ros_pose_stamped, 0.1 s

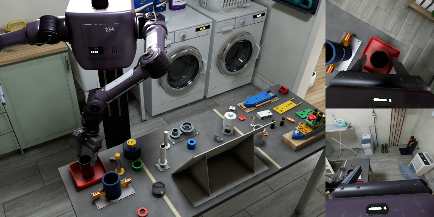R 511 -384 476, 78 35 -52, 41 -91 0, 110. L 432 -111 105, 28 -26 -92, -68 -73 0, 76. Base. Camera 1372 111 1107, -78 9 -62, 11 99 1
right_pose: {position: {x: 0.5111, y: -0.3842, z: 0.4761}, orientation: {x: -0.853, y: -0.185, z: -0.477, w: 0.102}}
right_gripper: {position: 0.1100}
left_pose: {position: {x: 0.4325, y: -0.1108, z: 0.1050}, orientation: {x: 0.913, y: -0.357, z: 0.184, w: 0.072}}
left_gripper: {position: 0.0758}
base: {forward: 0.0000, left: 0.0000, turn_left: 0.000}

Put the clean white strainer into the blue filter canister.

right_pose: {position: {x: 0.5107, y: -0.3840, z: 0.4764}, orientation: {x: -0.853, y: -0.185, z: -0.477, w: 0.102}}
left_pose: {position: {x: 0.4334, y: -0.1095, z: 0.1318}, orientation: {x: 0.917, y: -0.347, z: 0.185, w: 0.070}}
base: {forward: 0.0000, left: 0.0001, turn_left: 0.000}
